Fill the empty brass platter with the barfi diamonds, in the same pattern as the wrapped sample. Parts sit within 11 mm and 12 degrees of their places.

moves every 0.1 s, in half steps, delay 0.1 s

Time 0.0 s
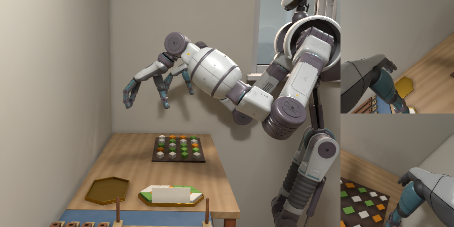C512 R511574743501600500401501516119t521486652i530630654m506630655e603606769 L478564592500600500599500484119t521513652i530370654m506370654e594567550

hold
B499501499
B496505495
B491510490
B487515484
B483520480
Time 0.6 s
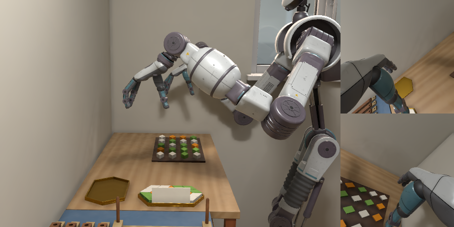C512 R514575744501600499402501518119t521486652i530630654m506630655e608606767 L478564593500600500598500482119t521513652i530370654m506370654e593567548

B479525476
B475529472
B472533468
B470536464
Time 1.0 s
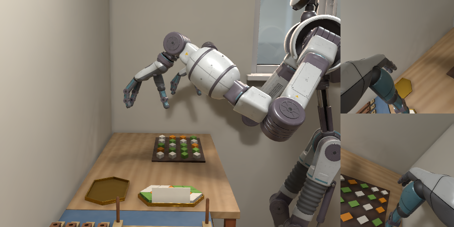C512 R525574742501600499403501525119t521486652i530630654m506630655e621606758 L478564595500600500597500475119t521513652i530370654m506370654e590567541

B469538462
B468539461
B467540460
B466541459
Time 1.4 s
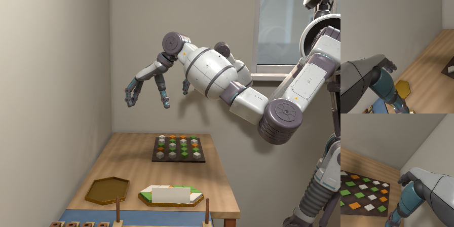C512 R541574739500600499406501535119t521486652i530630654m506630655e639606744 L479564597500600500594500465119t521513652i530370654m506370654e584567531

B466541460
B467540461
B469538463
B471535465
